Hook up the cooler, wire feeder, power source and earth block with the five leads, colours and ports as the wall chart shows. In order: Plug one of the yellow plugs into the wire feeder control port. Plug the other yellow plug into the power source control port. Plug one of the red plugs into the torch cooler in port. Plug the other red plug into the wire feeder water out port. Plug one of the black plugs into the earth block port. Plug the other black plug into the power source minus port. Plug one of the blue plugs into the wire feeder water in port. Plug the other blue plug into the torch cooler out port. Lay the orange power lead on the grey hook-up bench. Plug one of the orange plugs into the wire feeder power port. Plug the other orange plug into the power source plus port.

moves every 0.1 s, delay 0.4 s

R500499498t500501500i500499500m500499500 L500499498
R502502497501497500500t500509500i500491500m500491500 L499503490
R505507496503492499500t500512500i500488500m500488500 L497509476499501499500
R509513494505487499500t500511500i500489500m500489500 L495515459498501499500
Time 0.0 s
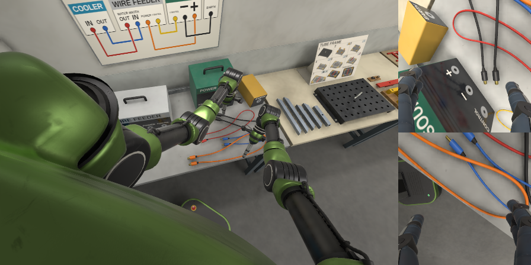C561 R573708347500600500554500584126t500425646i512574647m488574647e566625280 L547691411526588540453548426126t500575645i512426647m488426647e494628328 E532561

R513517492507482498500t500510499i500490499m500490499 L493519446497502498500
R515517491508479498500t500511500i500489500m500489500 L491520438497502498500
R516515489507478498500t500511500i500489500m500489500 L489521434497502498500
R516512489506477498500t500512500i500488500m500488500 L488520434497502497500
R517509487505477498500t500511500i500489500m500489500 L486519434497503498500
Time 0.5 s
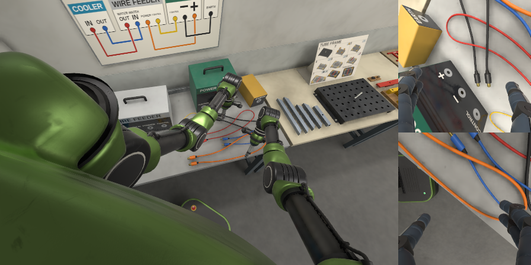C561 R576711346501600504543496590104t500439646i512560647m488560647e566627278 L546695400527588538452547426126t500575645i512426647m488426647e491636319 E532561

R517507486505477498500t500511500i500489500m500489500 L485517434497503498500
R516504485505477498500t500511500i500488500m500488500 L484516434497503498500
R515502484504477498500t500512500i500488500m500488500 L483515433497502498500
R515500483504477498500t500512500i500488500m500488500 L482515433496503498500
R515498482503477497500t500512500i500488500m500488500 L480514434495503499500
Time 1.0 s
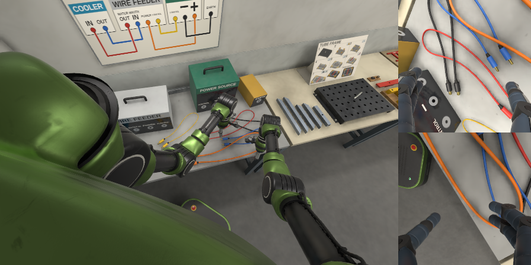C560 R583717342500599514511486598070t500456646i512543647m488543647e566634271 L541704373531589534451545425126t500575645i512426647m488426647e479648299 E532561

R515497481503477497500t500505499i500496499m500496499 L479514435495503500500
R515495481503477497500t500516495i500488497m500488497 L477514436495503500500
R515494480502477498500t500504499i500497499m500497499 L475515436494503501500
R514492480502476497500t500513497i500490498m500490498 L473516438494503501500
R514491479502476497500t500496502i500502501m500502501 L472517439494504502500
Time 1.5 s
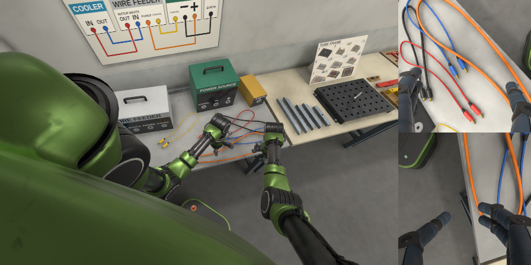C560 R590717336497598519477481595038t500472646i512527647m488527647e565641260 L533710345534590527449542425126t500575645i512426647m488426647e464653280 E532561

R513491478502477497500t500505499i500496499m500496499 L470519441493504502500
R513490478502477497500t500493503i500504502m500504502 L468521442493504502500
R513489477502477497500t500495501 L466523444493503503500
R513488477502477496500 L464525446493503503500
R512487477501477496500t500498500i500501500m500501500 L462528449493502504500
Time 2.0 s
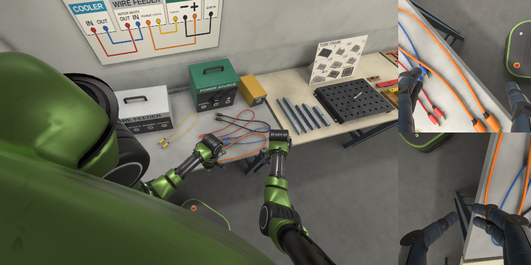C560 R595715328494598520448480583023t500481644i512521645m488521645e564645251 L523717322534592520445536424126t500575645i512426647m488426647e452652267 E532561

R512487476501477496500 L460531453493502505500
R511486476501476496500 L458535458494501506500
R511486476501476495500 L456538464494500506500
R511485476501477495500 L454542470495499507500
R510484475501477495500 L454544476496498508500
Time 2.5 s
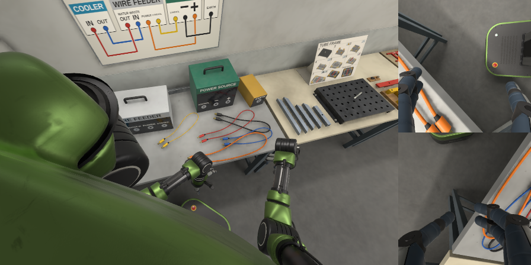C560 R601710319491598520422481560031t500476645i512523647m488523647e562650239 L508727299530595509441526424126t500575645i512426647m488426647e437648257 E532561

R510484475501477495500 L453546481497497509500
R509484475501477495500 L453548486497496509500
R509484475500477494500 L453548491498495510500
R508484475500477494500 L454546496499494511500
R507484475500478494500 L459541500500495511500
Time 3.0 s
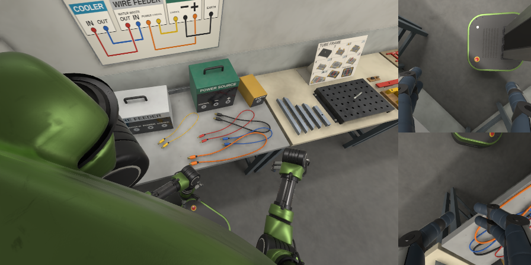C560 R606703308491598518404486526030t500476645i512523646m488523646e558652225 L487747285519598501440513421126t500575645i512426647m488426647e431645251 E532561

R506484476500479494500 L465534502501495510500
R505486479500481494500 L477523503501497507500
R504488483500484494500 L487512502
R503492488500489496500
hold
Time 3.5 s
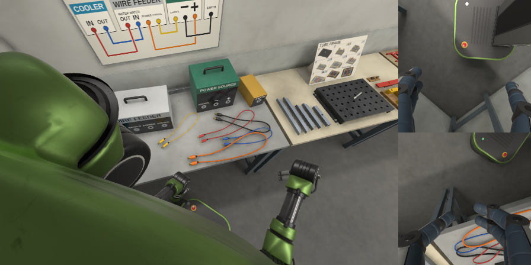C560 R609697299493599515400494496030t500476645i512523646m488523646e554653217 L470764283506600500444503417126t500575645i512426647m488426647e440646249 E532561

hold
hold
hold
B501500502
B502499509
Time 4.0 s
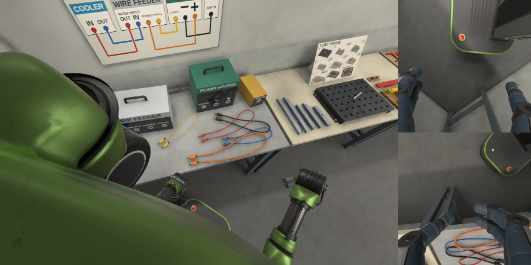C560 R611693293496599514403500478030t500476645i512523646m488523646e550653210 L466769284501600501446501416126t500575645i512426647m488426647e445648250 E532561

R499499500 B503498518
B505497528
B508497536
B510496545
B511495552
B512495560
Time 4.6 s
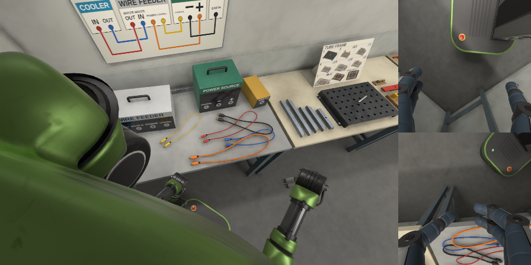C560 R611693294496599514403500478030t500476645i512523646m488523646e550653210 L466769284501600501446501416126t500575645i512426647m488426647e445648250 E532561

B514494566
B515494571
B516494575
B516494579
B517493582
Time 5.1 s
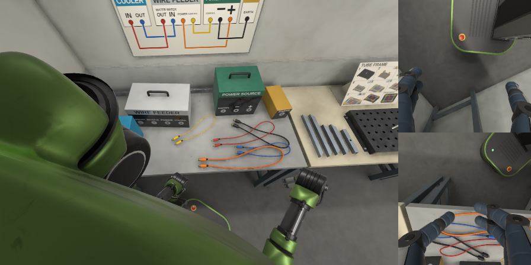C560 R610693294496599514403500478030t500476645i512523646m488523646e548653208 L465769284501600501446501416126t500575645i512426647m488426647e444648251 E532561

B517493583
B518493584
B517493583
B517493581
B516493578
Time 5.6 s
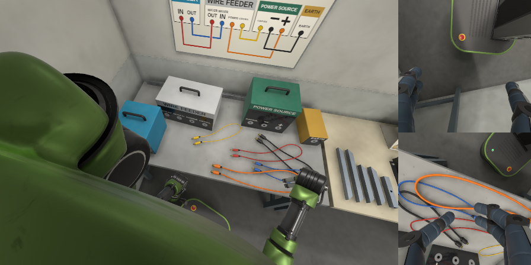C560 R611693294496599514403500478030t500476645i512523646m488523646e548653208 L466769284501600501446501416126t500575645i512426647m488426647e444648251 E532561

B516494574
B514494569
B513494564
B512495558
B511496550
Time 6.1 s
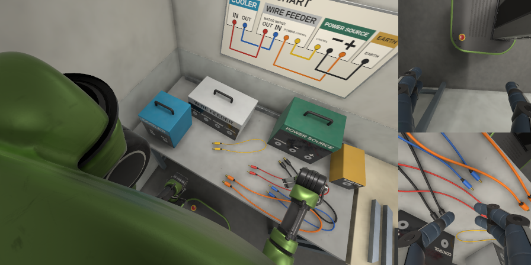C560 R610693293496599514403500478030t500476645i512523646m488523646e548653208 L465769284501600501446501416126t500575645i512426647m488426647e444648251 E532561

B509496542
B506497533
B505498525
B503498516
hold
